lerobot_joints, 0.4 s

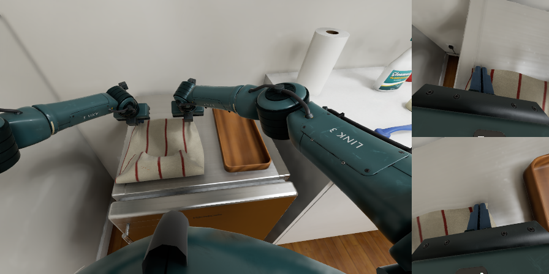R joints 80 -3 -111 36 -106 49 -123, 691 -32 867, 52 -2 -85, -6 -100 -1, 2. L joints 80 18 -104 51 -110 44 -137, 703 162 867, 54 -2 -84, -6 -100 -1, 2. Torso joints 424. Base. Head -9 46. Camera 108 -12 1353, 69 -11 -72, -15 -99 0
{"right_j1.pos": 80.5, "right_j2.pos": -3.3, "right_j3.pos": -110.9, "right_j4.pos": 36.4, "right_j5.pos": -106.4, "right_j6.pos": 49.4, "right_j7.pos": -122.8, "right_grip.pos": 2, "left_j1.pos": 79.6, "left_j2.pos": 18.0, "left_j3.pos": -103.9, "left_j4.pos": 50.9, "left_j5.pos": -110.4, "left_j6.pos": 44.4, "left_j7.pos": -137.2, "left_grip.pos": 2, "t1.pos": 424.4, "forward.pos": 0.0, "left.pos": 0.0, "turn_left.pos": 0.0, "pan.pos": -8.8, "tilt.pos": 46.1}

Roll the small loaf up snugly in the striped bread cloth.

{"right_j1.pos": 83.4, "right_j2.pos": -0.6, "right_j3.pos": -111.1, "right_j4.pos": 43.3, "right_j5.pos": -106.8, "right_j6.pos": 51.7, "right_j7.pos": -119.5, "right_grip.pos": 0, "left_j1.pos": 81.9, "left_j2.pos": 20.5, "left_j3.pos": -104.1, "left_j4.pos": 56.3, "left_j5.pos": -111.2, "left_j6.pos": 46.7, "left_j7.pos": -134.8, "left_grip.pos": 1, "t1.pos": 424.3, "forward.pos": -0.1, "left.pos": -0.2, "turn_left.pos": 0.0, "pan.pos": -8.6, "tilt.pos": 46.1}
